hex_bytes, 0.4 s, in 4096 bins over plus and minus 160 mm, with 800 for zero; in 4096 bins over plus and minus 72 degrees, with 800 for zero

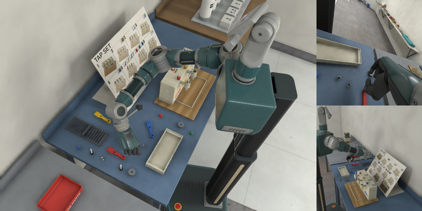R -38 1155 599, 2 100 1, 55 0 -84, 6, tips 17 31 106, 18 62 107, 6 43 74, -10 40 66, -22 39 60. Base. Camera 2042, 5 80 59, 100 -7 0

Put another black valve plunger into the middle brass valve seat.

4EC91E91F800800800EE8800800800800800800800800800800800800800800800800800800
